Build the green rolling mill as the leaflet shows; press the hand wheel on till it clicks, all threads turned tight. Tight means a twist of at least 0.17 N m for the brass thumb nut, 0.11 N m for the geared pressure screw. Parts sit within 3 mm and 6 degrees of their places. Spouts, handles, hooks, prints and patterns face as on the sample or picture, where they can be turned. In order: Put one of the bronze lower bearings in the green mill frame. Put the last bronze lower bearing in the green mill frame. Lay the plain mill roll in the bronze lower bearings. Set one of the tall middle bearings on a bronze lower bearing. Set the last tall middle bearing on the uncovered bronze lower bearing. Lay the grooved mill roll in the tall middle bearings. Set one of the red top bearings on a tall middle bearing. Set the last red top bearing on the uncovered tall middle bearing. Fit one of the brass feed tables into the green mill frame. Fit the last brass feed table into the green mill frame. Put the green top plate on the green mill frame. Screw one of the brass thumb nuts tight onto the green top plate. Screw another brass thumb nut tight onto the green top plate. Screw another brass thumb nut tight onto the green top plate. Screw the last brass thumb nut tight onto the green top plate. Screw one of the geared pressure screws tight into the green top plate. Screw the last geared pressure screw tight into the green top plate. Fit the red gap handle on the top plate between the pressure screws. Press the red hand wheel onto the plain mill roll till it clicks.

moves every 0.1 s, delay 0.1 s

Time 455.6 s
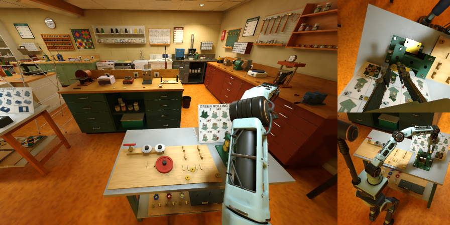C533 R628624384500600500418500443022e564549323

R499500500499525500500
R499500500499525500500
R499500500500524501500
R500500500500500500500
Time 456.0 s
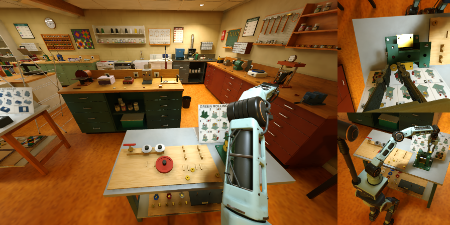C533 R628624384500600499403500478022e563551324

hold
hold
hold
hold
R500500500500499500510
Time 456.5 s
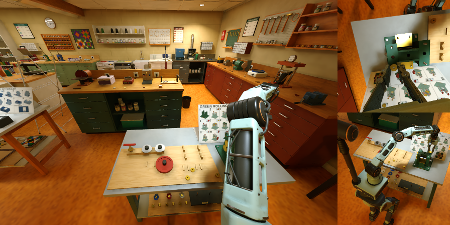C533 R628624384500600499402500479022e563551324

hold
hold
hold
hold
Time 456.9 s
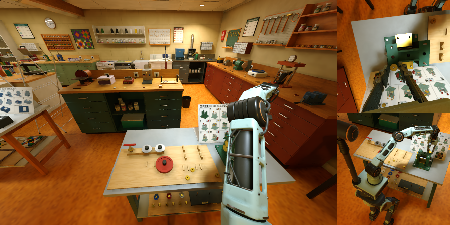C533 R628624384500600499402500478033e563551324

R500496500
R499490499500499500500
R496483496500495500500
R492479492500489500504
R485484488500481500500
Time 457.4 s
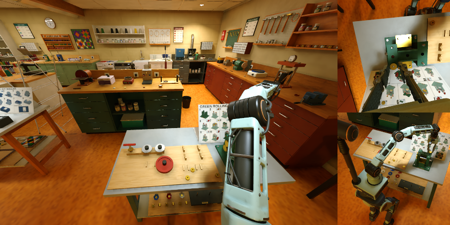C533 R627620383500600499403500475033e563549323

R479495483500473500500
R476502481500470500500
R476503480499468500500
R477503480499469500500
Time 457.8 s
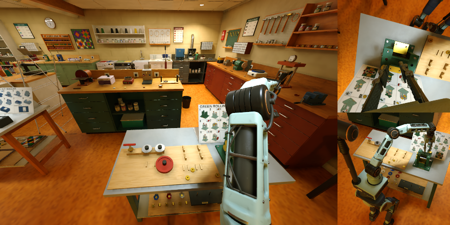C533 R619617376501600500419500441037e555537316

R476503480500469500500
R475502479500468500500
R476502480499468500500
R477505481499469500500
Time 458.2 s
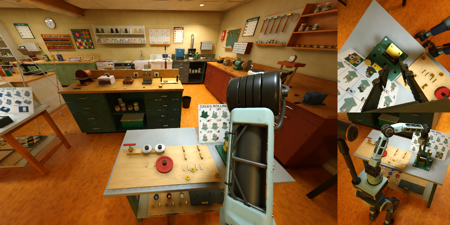C533 R608618368501600500456501410037e548527306

R478507481500470500500
R477511480500469500500
R476518479499468500500
R476525480499469500500
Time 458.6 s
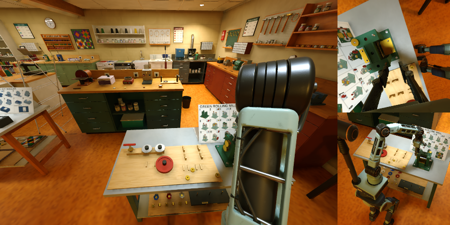C533 R598621359501600501502501400037e545519295

R477530481500470500500
R476535480500468500500
R476535480499469500500
R477534481499470500500
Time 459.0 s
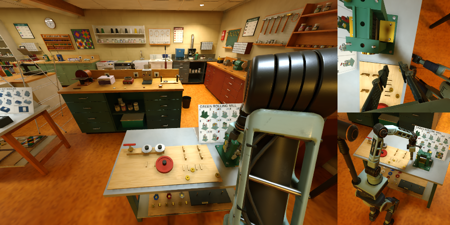C533 R589633351501600501543500410037e544516290

R477535481500469501500
R479531482500472501500
R483525485500478500500
R488518490500484500500
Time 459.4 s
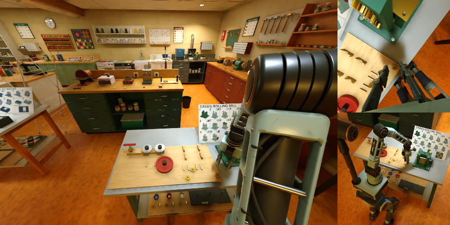C533 R578649342500600500582500442037e545516290

R492512493500490500500
R496506497500495500500
hold
hold
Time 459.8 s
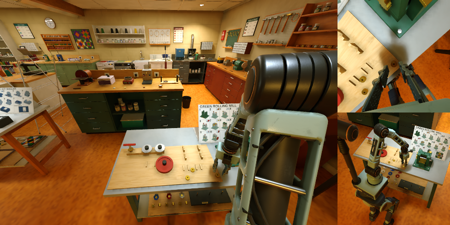C533 R574655339500600501590500457037e545517290

R501501500
R501505500
R501510500
R501515500
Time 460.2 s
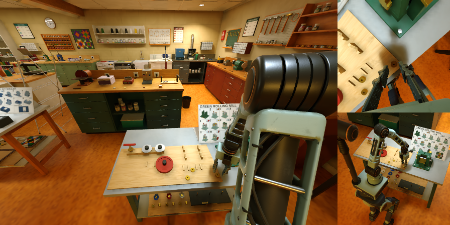C533 R574656339500600501591500458037e546517291

R501516500
R501512500
R500507501500499500500
hold
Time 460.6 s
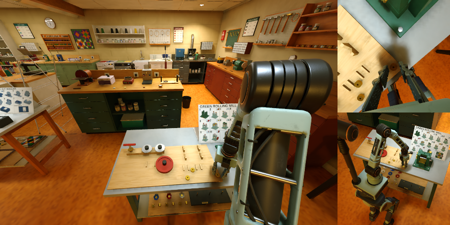C533 R574662339500600500590500457037e547520296

R500500500
R500500499500500500479
hold
hold
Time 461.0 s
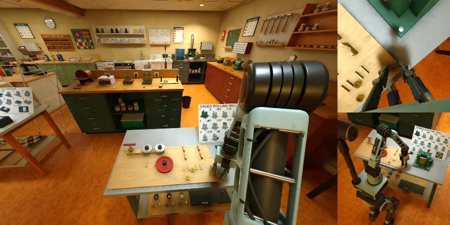C533 R574663339500600500591500458036e547520297

hold
hold
hold
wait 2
R501494501
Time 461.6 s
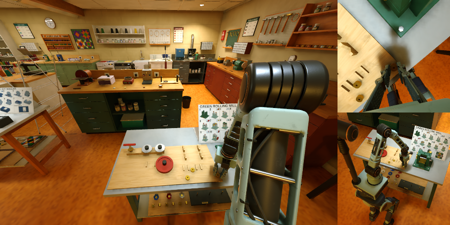C533 R574663339500600500591500458024e547520297

R502486501500499500500
R506476503500493500500
R511470506500487500500
R517469509500479500500
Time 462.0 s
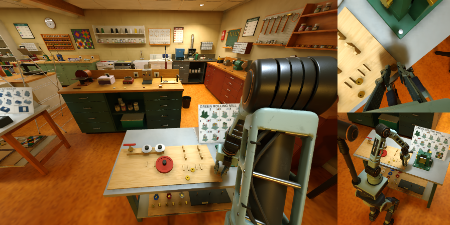C533 R576657339500600501593500462024e547518292

R523470513500472500500
R527470515499468500500
R527471515499468500500
R527471515500467500500
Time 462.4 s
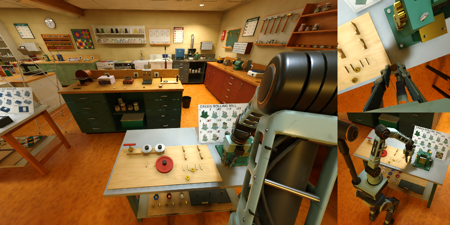C533 R585644344500600500600500500024e550516288

R526472514501468500500e507501500
R527471514501468499500
R526473514500468499500
R526477514500468500500
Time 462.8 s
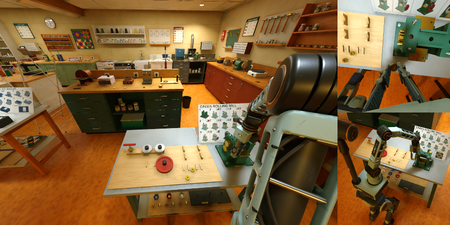C533 R597630351500600500588500548024e554517287

R527481515500468500500
R527485515500467500500
R526489515501467499500
R527492515501467499500
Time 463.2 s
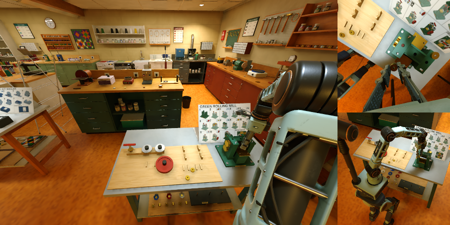C533 R608622357499600499555501584024e561520291

R527492514500468500500
R526493514500468500500
R527493514501468500500
R524494513501472500500
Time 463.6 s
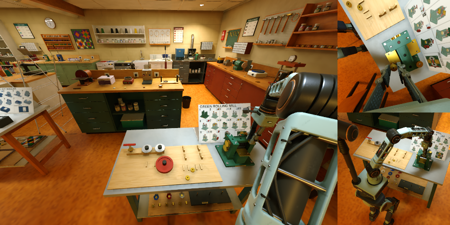C533 R620618363499600499508501600024e570526295

R520496511501476499500
R512502507500485499500
R506506503500492500500
R502506501
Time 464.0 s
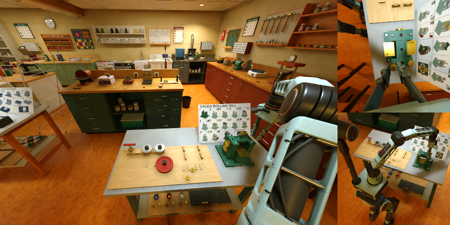C533 R628616368500600499475501597024e577532299

hold
hold
hold
R499503500
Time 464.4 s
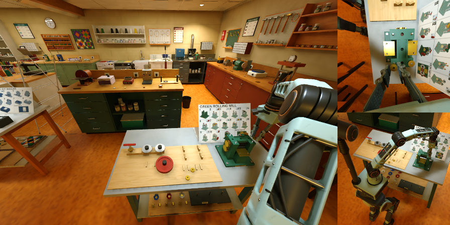C533 R629618368499600499471501596024e578532299

R498506500
R498507500501500499500
R499506500
R499505500
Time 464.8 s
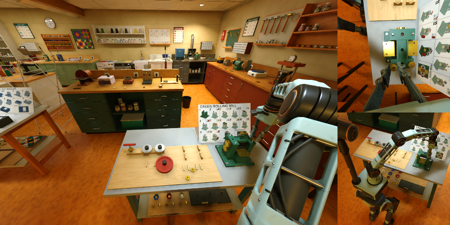C533 R629620368499600499471501596024e577532299

R500506500
R500506500
R500505500
R500504500
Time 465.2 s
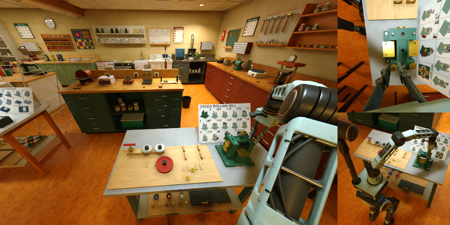C533 R629623368500600500471500596024e577532299

hold
hold
R500499500500513500500
R500499500500527500500
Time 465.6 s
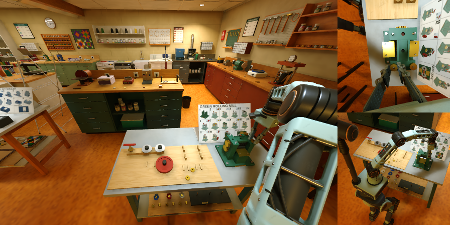C533 R629624368500600500471500596024e578532300

R500499500500539500500
R500500500500547500500
R500500500500549500500
R500500499500551501500
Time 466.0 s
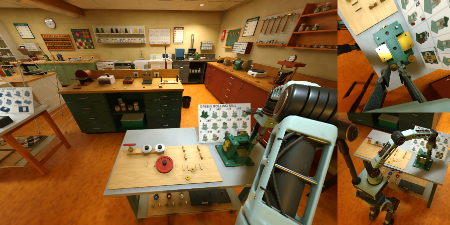C533 R628624368500600500525500597024e575532301

R500500499500552501500
R500500499499551500500
R500500499499552500500
R500500499499550500500
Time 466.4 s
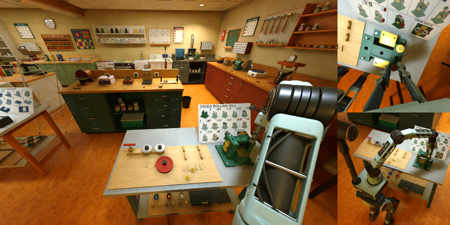C533 R629624368500600500586500551024e572533304

R500500498500551501500e490503510
R500500498500551501500
R499500498499551501500
R499500499499551500500
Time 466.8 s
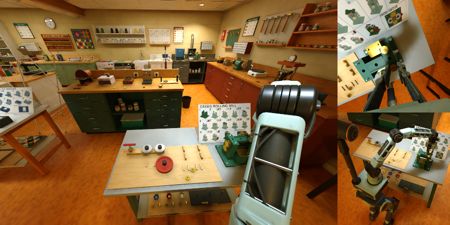C533 R629624368500600501597500477024e568534308

R499500499499551500500
R499500499499551501500
R499500499500551501500
R499500499500550500500
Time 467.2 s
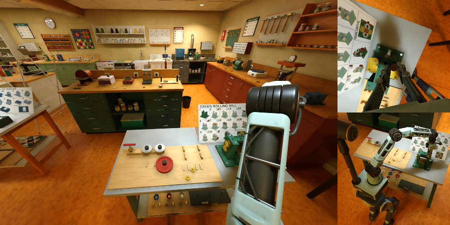C533 R629624368500600500553500415024e564535311

R499500499500550500500
R500500500500552500504
R500500500499551501500
R500500500500551501500
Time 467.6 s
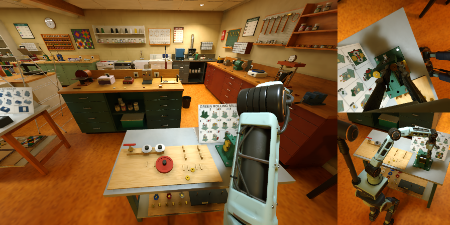C533 R629624368500600500488500401023e561537314

R500500499500551500500e490507510
R500500499499549500500
R500500499499543500500
R500500499499537500500
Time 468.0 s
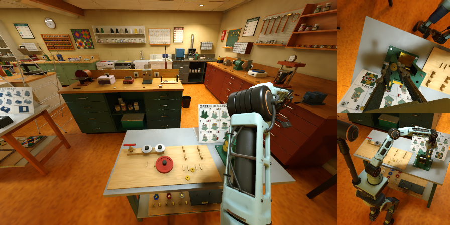C533 R629624368500600500417500445023e558540318

R500500499499528500500
R500500499500518500512
R500500499500509500500
hold
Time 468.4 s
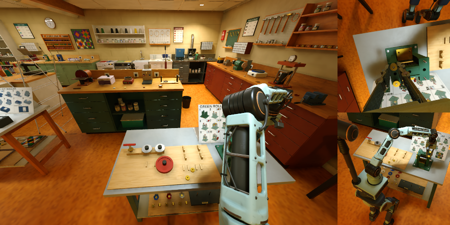C533 R629624368500600500401500485024e556542320

hold
R500500501500498500500
R500500500500487500500
R500500500500473500500
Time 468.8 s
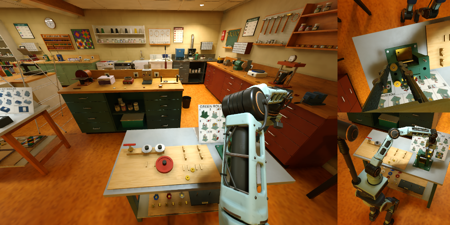C533 R629624368500600500401500487035e556542320

R500500500500459500500
R500500500500450500500
R500500500500448500500
R500500500500446499500
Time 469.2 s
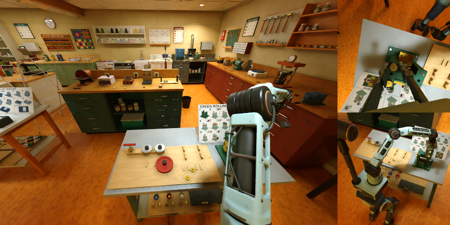C533 R629624368500600499423499436035e558540317

R500500500500446500500
R500499500500447500500e506495493
R500500500501447500500
R499500500500447500500
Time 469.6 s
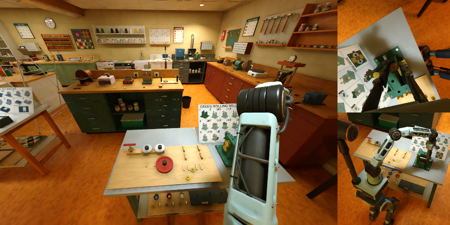C533 R629624368500600499494499400035e562537314

R500499499500446500500
R500500500500446500500
R500500500500446500500
R500500500500447500500
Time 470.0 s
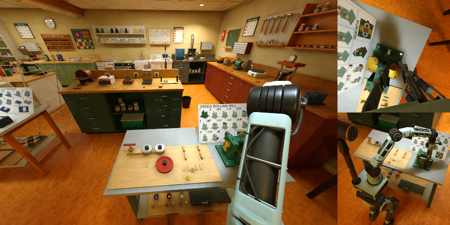C533 R629624368500600499561500421035e565535310

R500500500500447500500
R500500500500446500500
R500499500500447500500
R500499500500446500500e506499495
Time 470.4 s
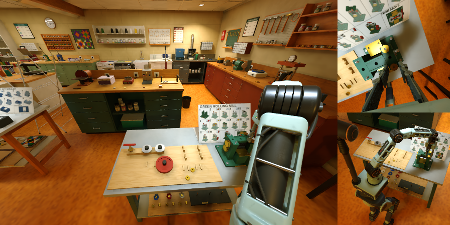C533 R629624368500600499599500490035e569534307

R500500500500447500500
R500501500500446500500
R500500500501447500500
R500500500500448500500
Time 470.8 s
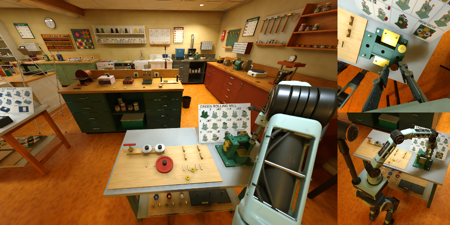C533 R629624368500600499576501565035e573533304

R500500500500453500500
R500500500500461500500
R500500500500471500500
R500500500500481500481
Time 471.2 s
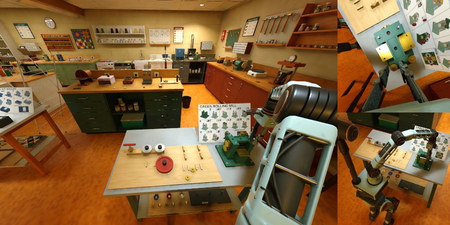C533 R629624368500600499505501600035e576533301

R500500500500490500500
hold
hold
hold
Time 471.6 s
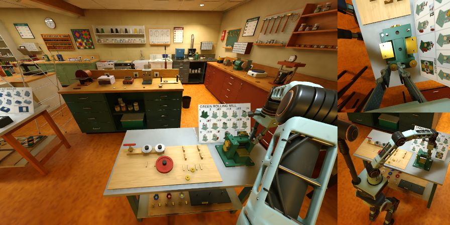C533 R629624368500600499487501599023e577533300

hold
R500500500500500500500
R500500500500500500504
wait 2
R500500500500513500500
R500500500500528500500
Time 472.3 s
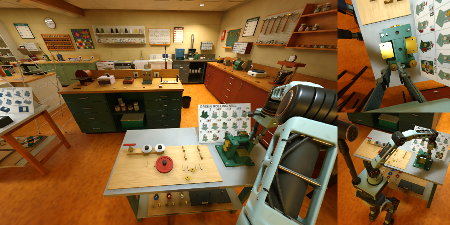C533 R629624368500600499490501599023e577533300

R500500500500541500500
R500500500500549500500
R500500499500553500500
R500500499500553500500
